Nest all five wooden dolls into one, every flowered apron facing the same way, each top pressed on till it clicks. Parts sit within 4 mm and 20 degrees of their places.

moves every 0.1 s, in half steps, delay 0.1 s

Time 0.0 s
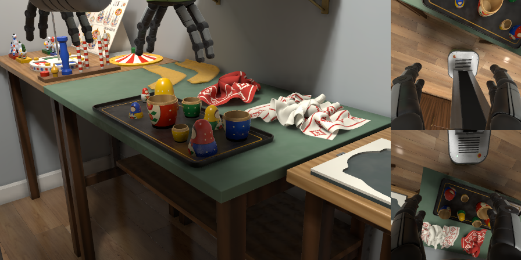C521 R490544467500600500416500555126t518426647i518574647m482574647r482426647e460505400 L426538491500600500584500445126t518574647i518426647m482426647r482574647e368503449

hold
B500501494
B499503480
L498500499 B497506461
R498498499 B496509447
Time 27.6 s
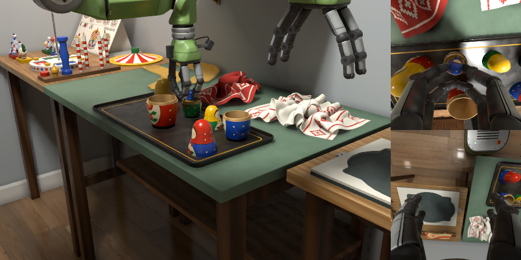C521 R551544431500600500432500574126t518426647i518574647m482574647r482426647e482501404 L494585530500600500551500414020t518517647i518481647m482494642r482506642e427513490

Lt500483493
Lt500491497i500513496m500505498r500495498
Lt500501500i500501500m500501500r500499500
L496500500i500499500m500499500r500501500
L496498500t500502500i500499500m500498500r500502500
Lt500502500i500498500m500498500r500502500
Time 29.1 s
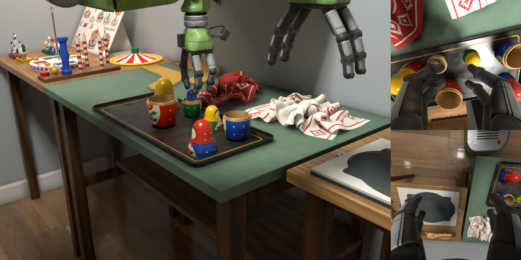C521 R551543431500600500432500574126t518426647i518574647m482574647r482426647e482501404 L502576521500600500539500408042t518529647i518471647m482473646r482527646e433510487

L525504466498514499500r500501500
L508500486
hold
hold
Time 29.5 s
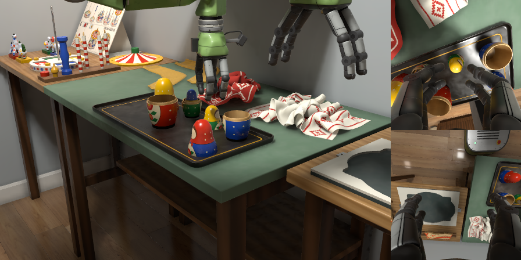C521 R551544431500600500432500574126t518426647i518574647m482574647r482426647e481501404 L510578511500600500525500403042t518529647i518471647m482472647r482529646e438508484

hold
L498518499
L497538498
L497552498
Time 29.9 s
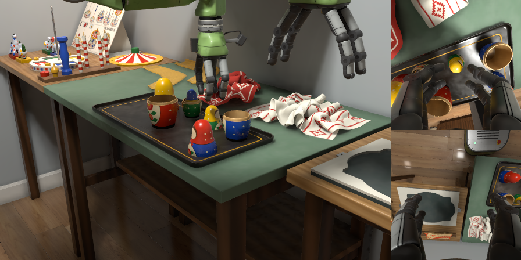C521 R551544431500600500432500574126t518426647i518574647m482574647r482426647e481501404 L510579511500600500525500403042t518529647i518471647m482472647r482529646e438508484

L497548501
L496538500
L496524500
hold
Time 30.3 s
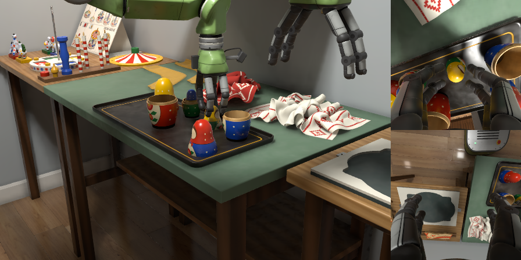C521 R551544431500600500432500574126t518426647i518574647m482574647r482426647e481501404 L510589511500600500525500403042t518529647i518471647m482472647r482529646e439509485

L497502501
hold
hold
Lt500497500i500504499m500503500r500498500
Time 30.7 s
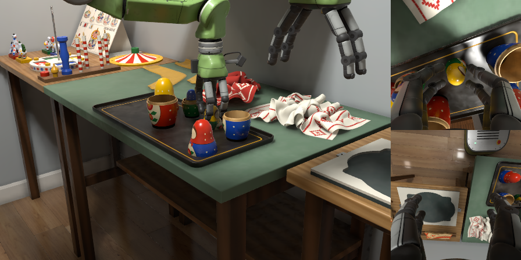C521 R551544431500600500432500574126t518426647i518574647m482574647r482426647e481501404 L510591511500600500525500403042t518529647i518471647m482472647r482529646e439509485

Lt500492500i500509499m500508500r500492500
Lt500488500i500513500m500512500r500488500
Lt500488500i500512500m500512500r500488500
Lt500495500i500505500m500505500r500495500
Lt500495499i500507498m500507498r500493498
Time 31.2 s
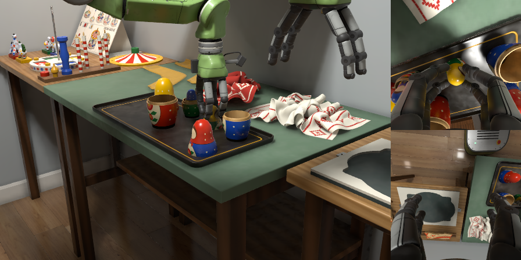C521 R551544431500600500432500574126t518426647i518574647m482574647r482426647e481501404 L510591511500600500525500403019t518517647i518482647m482482647r482518647e439509485

L498494499t500491496i500514494m500514494r500486494
L497490501500498500500t500486494i500521491m500521491r500479491
L493474508500490500500i500518492m500518492
L487456518500480500500
